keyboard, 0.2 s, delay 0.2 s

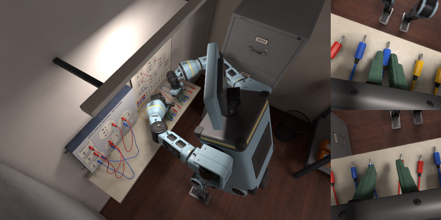R 134 1268 909, 39 89 -24, -52 0 -85, 34. L 51 1327 780, 46 86 -23, -44 -1 -90, 11. Base. Camera 1346, 1 84 54, 100 -1 0

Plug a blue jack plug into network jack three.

R> a11 f4 s19 q1 L> a6 r12 s21 i1 e2 j1 x11
